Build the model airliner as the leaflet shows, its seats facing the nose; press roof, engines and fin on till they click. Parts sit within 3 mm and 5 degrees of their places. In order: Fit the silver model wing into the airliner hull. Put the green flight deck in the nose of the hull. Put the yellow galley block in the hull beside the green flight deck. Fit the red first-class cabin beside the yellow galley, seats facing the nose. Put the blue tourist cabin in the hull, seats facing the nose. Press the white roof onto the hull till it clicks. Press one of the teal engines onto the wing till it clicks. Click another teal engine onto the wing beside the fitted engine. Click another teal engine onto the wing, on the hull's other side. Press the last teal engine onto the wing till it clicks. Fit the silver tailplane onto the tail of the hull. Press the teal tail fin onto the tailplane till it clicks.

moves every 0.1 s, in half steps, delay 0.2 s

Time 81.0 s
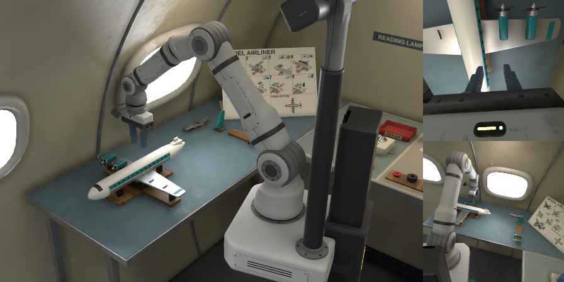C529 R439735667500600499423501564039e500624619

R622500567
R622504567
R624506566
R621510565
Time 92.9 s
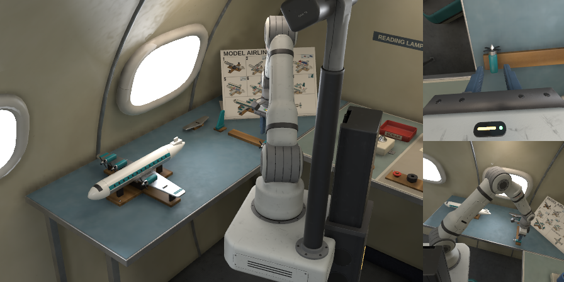C529 R553755715499600499423500564039e551629649

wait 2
R499510498
R499522498
R499534498
R500538500
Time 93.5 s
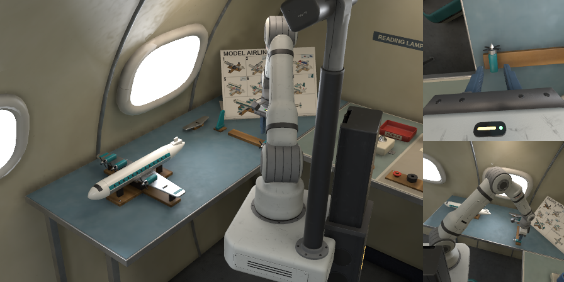C529 R553756715500600500423500564039e551630649

R500536500
R500528500500500500471
R500514500
hold
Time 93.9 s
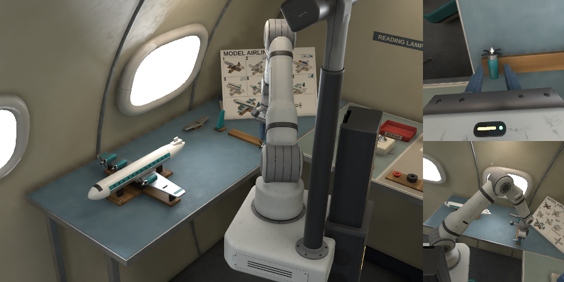C529 R553763715500600500423500564039e551634653

R500500500
hold
hold
R500498500
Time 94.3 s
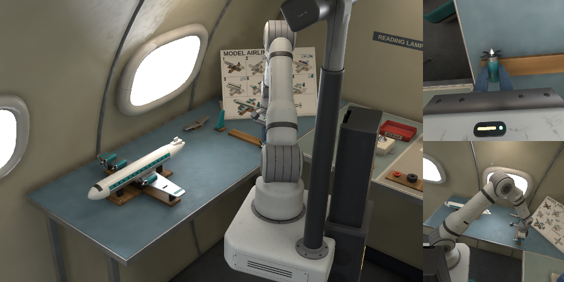C529 R553764715500600500423500564018e551634653

R500486500
R496472495
R472466474
R446468449
